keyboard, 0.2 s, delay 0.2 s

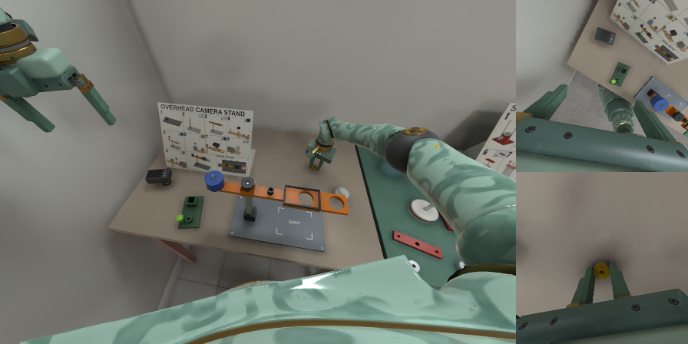R 260 606 501, 0 100 0, -82 0 57, 25. L -375 219 302, 0 100 1, 98 0 19, 110. Base. Camera 623, 0 79 61, 100 0 0

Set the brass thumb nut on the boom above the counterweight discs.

R> a1 r13 s1 x25
